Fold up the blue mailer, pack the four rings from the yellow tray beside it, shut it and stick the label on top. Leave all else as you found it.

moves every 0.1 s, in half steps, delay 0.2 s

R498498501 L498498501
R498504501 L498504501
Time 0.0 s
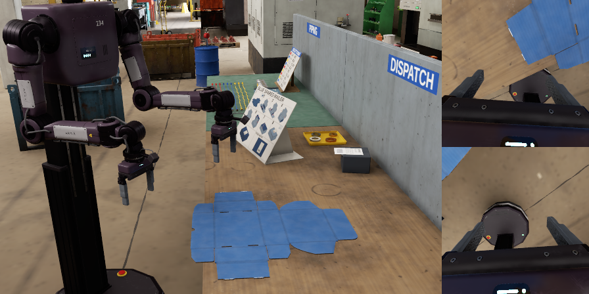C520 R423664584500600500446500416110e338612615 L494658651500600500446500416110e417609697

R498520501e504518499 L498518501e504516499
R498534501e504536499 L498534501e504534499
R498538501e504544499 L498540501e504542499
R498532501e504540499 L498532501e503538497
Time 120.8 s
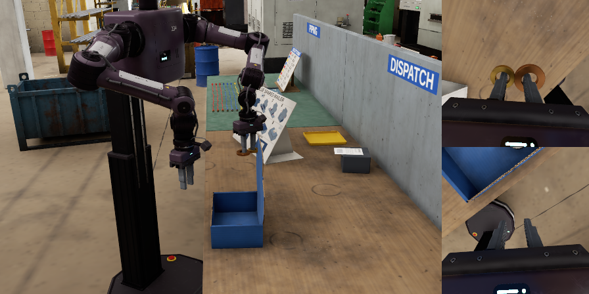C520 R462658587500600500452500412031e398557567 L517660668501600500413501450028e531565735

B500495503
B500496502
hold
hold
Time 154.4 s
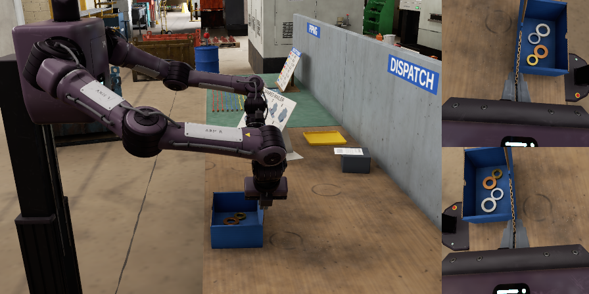C520 R520653538501581559600501497002e448578487 L522653616498581441400498500002e451581664

R482496504499530498500 L480496497500472500500
R481496505500534500500 L480496497500466500500
R481498505500536500500 L481496494500464500500
R483498506500536500500 L483498494500464500500
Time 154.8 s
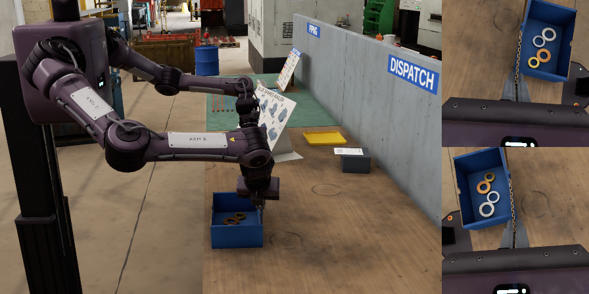C520 R518653538512581557598501478002e440583480 L519653616510581442402499482002e442587671

R484498508500536500500 L485498493500464500500
R484498508500536500500 L486498490500464500500
R484498510500534500500 L486498490500464500500
R484498510500534500500 L486498490500464500500
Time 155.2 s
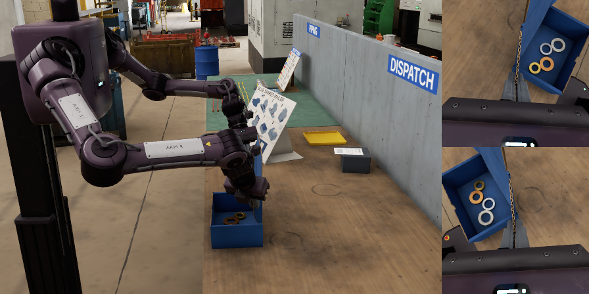C520 R514652539530581550586501448002e426590472 L515652615527581448412499452002e427594679

R485500512500534500500 L486498490500464500500
R488500513500534500500 L487498488500466500500
R488500513500536500500 L489498487500466500500
R488500513500536500500 L489498487500464500500
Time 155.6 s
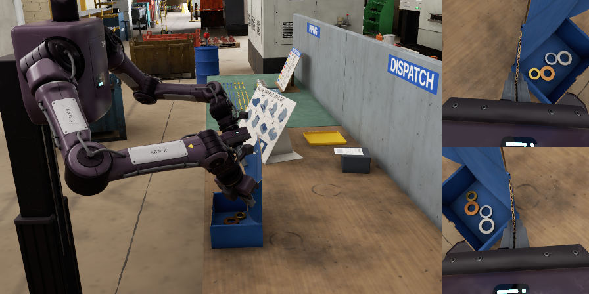C520 R512652541541581542571501430002e421592470 L513652613539581457427499432002e421597680

R488500513499534498500 L486500486499464498500
R488502513500534496500 L486500486499466496500
R488502515500534496500 L486500486499466496500
R488502515501534497500 L488500485499466496500
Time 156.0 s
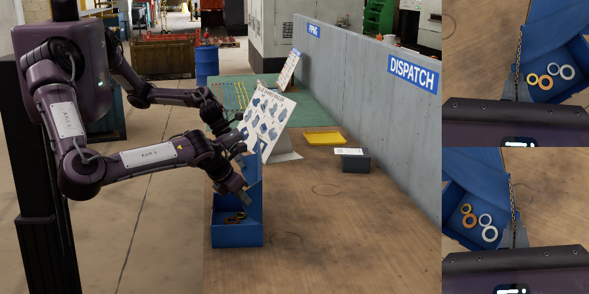C520 R509652544552581529549500413002e416596471 L511652610550581470449500414002e415601679

R490502514501536497500 L490500484499466496500
R491502516500534496500 L492502484498466494500
R491502516502532493500 L492502484497466492500
R490504514503530490500 L490502484497470491500
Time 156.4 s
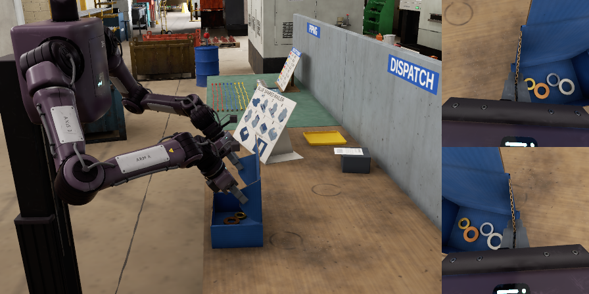C520 R507653548561579511519499402002e414601476 L508653607560579486477501403002e410605675

R488504515503526486500 L488504485497474486500
R487508516501522480500 L486506486497476480500
R483512513502516476500 L483510489495484476500
R481516507502508471500e553470506 L481514494496492472500
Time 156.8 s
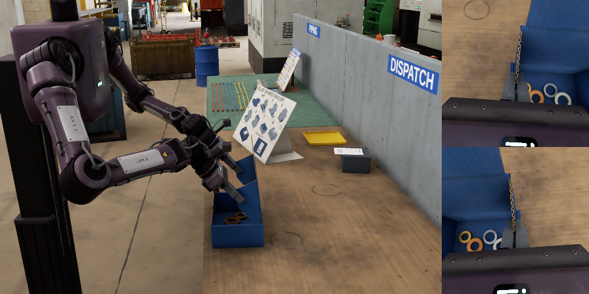C520 R505654551569572498497500400002e419599477 L506654604569572500500500400002e416602677

R480520503501502468500e548482521 L478518498499498468500e541486491
R477522500500500466500e544498537 L478520499500500466500e528502477
R478524499497498463500e531514550 L481522501500502464500e511520466
R482524498496496461500 L482522502501502461500e498530460
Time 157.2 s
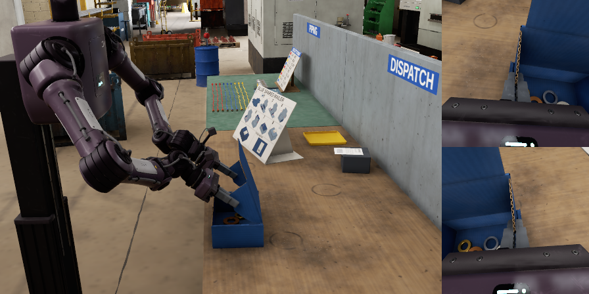C520 R502658551582557495492502400002e428595478 L502658603582557502504498400002e423599677

R485524499497498463500e486546554 L484522502501502461500
R485526499498498465500e464554552 L485522501501502463500e475540454
R487524499496498467500e457550546 L487522500501502468500e464540456
R489520498496498472500e458542541 L489518500502502471500e465534457
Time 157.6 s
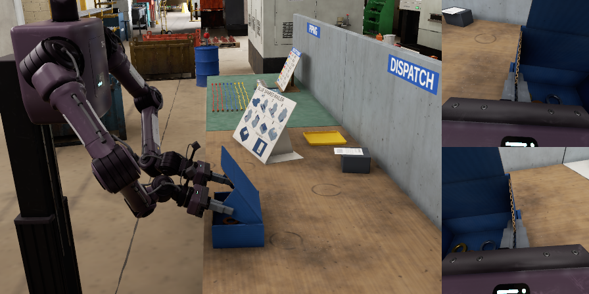C520 R498663551595531496495503400002e431601490 L499664604595531500501497400002e423604669

R491518499498498477500e464534535 L492514501501500478500e474526463
R494514500499498485500e469524526 L494510500500500487500e481518471
R496508500499500492500e482514515 L498504501500500494500e490510484
hold
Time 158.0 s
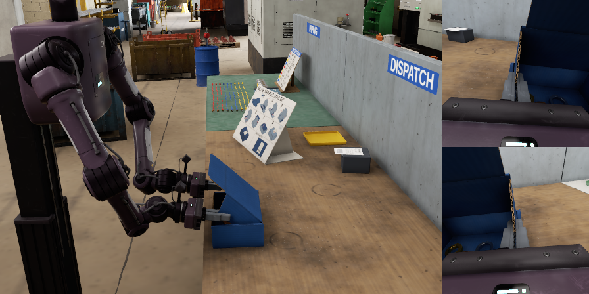C520 R497668551599511497497502400002e420611500 L497668604599511499499498400002e415613658

R498502501
L498498501
L497498499500498500540
L496498500500498500540
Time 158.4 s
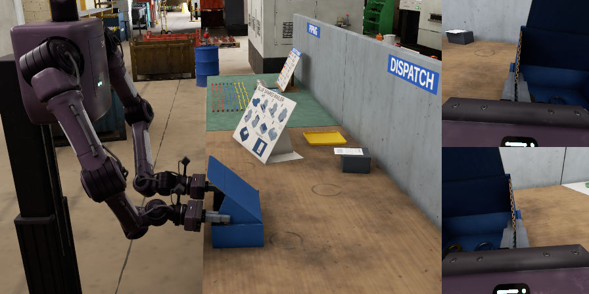C520 R496668551599510497497502400002e420612500 L497668604599510499499499400002e414613658

L494498500500500500540e492502501
L496498500498500501540
L497500499498500501540
L498498501500500500540
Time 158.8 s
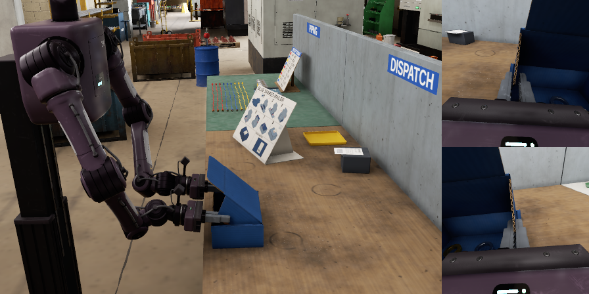C520 R496669551599510497497501400002e420612500 L497668604599510499499499400019e414614657

L494498500500500500540
L472496500500500500540e476504505
L449492500501500502540e462504514
L434484507506506504540
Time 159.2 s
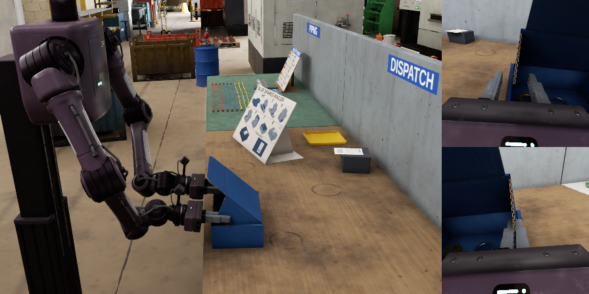C520 R497669551599511497497501400002e419612500 L495668604599510499499498400059e411614658

L434474512510512509527
L452470514517520517500
L471468515524530525500
L483464517527534528500
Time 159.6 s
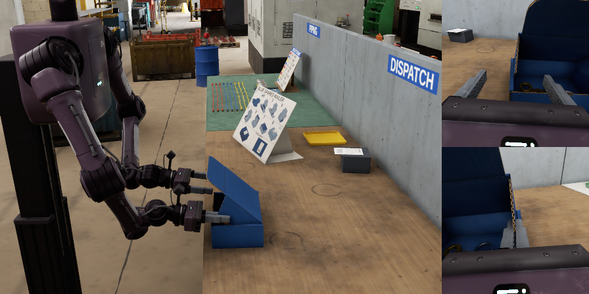C520 R496669551599510497497501400002e419612501 L482664605598517493493503400100e406612666

L484462521530534529500
L484462521530534529500
L481462518527534528500
L484462514526534529500
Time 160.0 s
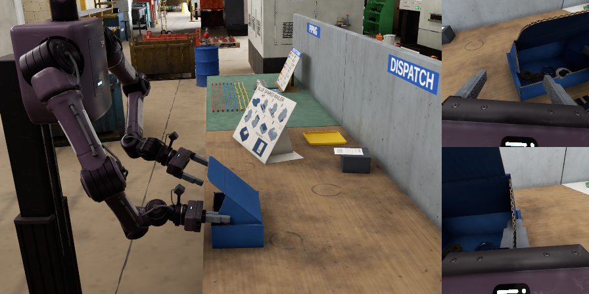C520 R497669551599511497497501400002e420612501 L478655610586544475462521410100e409588693

L487462511526534531500
L491464505527532528500e505410532
L496468501524530525500e514434516
L503470497522528524500e525458504
